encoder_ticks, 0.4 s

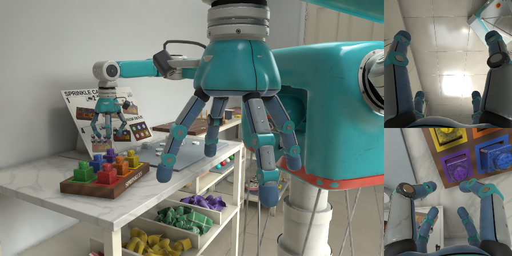R joints 78 69 -72 84 95 -86 34, 523 -383 127, 0 -1 -100, 100 -5 0, 49, tips 0 -32 123, 31 0 123, 0 31 123, -32 0 123. L joints 58 79 -29 113 -80 111 -41, 393 372 240, 0 0 -100, 0 -100 0, 126, tips 0 73 123, 73 0 123, 0 -73 123, -73 0 123. Torso joints 405. Base. Camera 515 646 335, -27 -95 -18, -96 27 1
2930,2830,1224,3003,3125,1066,2439,49,0,-32,123,31,0,123,0,31,123,-32,0,123,2712,2946,1718,3335,1140,3314,1581,126,0,73,123,73,0,123,0,-73,123,-73,0,123,405,0,0,2048

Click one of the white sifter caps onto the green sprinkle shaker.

2854,2975,1241,3028,3154,1097,2269,50,0,-32,123,31,0,123,0,31,123,-32,0,123,2712,2946,1718,3335,1139,3314,1581,126,0,73,123,73,0,123,0,-73,123,-73,0,123,405,0,0,2048
